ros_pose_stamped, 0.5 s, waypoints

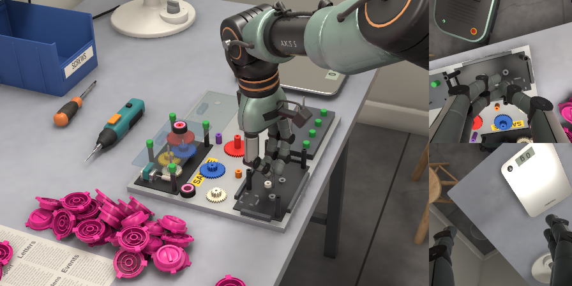R 621 -18 216, 0 0 -100, 0 100 0, 126, tips 0 -75 146, 12 74 147, -12 74 147. L 253 407 72, -6 -9 -99, -27 96 -7, 0, tips 0 6 146, 12 -8 147, -12 -4 146. Base. Camera -416 923 735, 69 -43 -59, -55 -83 -4
right_pose: {position: {x: 0.6213, y: -0.0176, z: 0.2164}, orientation: {x: 0.000, y: -1.000, z: 0.001, w: 0.001}}
right_gripper: {position: 0.1261}
right_thumb: {thumb_x: 0.0000, thumb_y: -0.0749, thumb_z: 0.1456}
right_index: {index_x: 0.0115, index_y: 0.0736, index_z: 0.1467}
right_middle: {middle_x: -0.0115, middle_y: 0.0736, middle_z: 0.1467}
left_pose: {position: {x: 0.2532, y: 0.4071, z: 0.0716}, orientation: {x: 0.133, y: -0.990, z: 0.039, w: 0.037}}
left_gripper: {position: 0.0000}
left_thumb: {thumb_x: 0.0000, thumb_y: 0.0059, thumb_z: 0.1456}
left_index: {index_x: 0.0115, index_y: -0.0075, index_z: 0.1471}
left_middle: {middle_x: -0.0115, middle_y: -0.0043, middle_z: 0.1462}
base: {forward: 0.0000, left: 0.0000, turn_left: 0.000}

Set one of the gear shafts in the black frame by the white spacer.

right_pose: {position: {x: 0.6216, y: -0.0179, z: 0.2163}, orientation: {x: 0.000, y: -1.000, z: 0.001, w: 0.001}}
left_pose: {position: {x: 0.2473, y: 0.4127, z: 0.0676}, orientation: {x: 0.131, y: -0.990, z: 0.039, w: 0.039}}
left_thumb: {thumb_x: 0.0000, thumb_y: 0.0027, thumb_z: 0.1443}
left_index: {index_x: 0.0115, index_y: -0.0038, index_z: 0.1458}
left_middle: {middle_x: -0.0115, middle_y: -0.0029, middle_z: 0.1457}
base: {forward: 0.0001, left: 0.0000, turn_left: 0.000}
